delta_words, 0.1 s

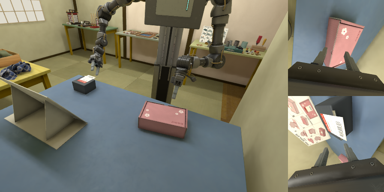R -345 464 1007, 4 49 -87, 32 82 47, 50. L 203 460 705, -24 81 -54, -21 -59 -78, 55. Base. Camera 586, 3 55 83, 100 -6 0

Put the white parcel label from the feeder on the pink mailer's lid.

R left 37 down 2 away 37 tipnear 3 ccw 4 tipleft 4 L right 0 B500500500
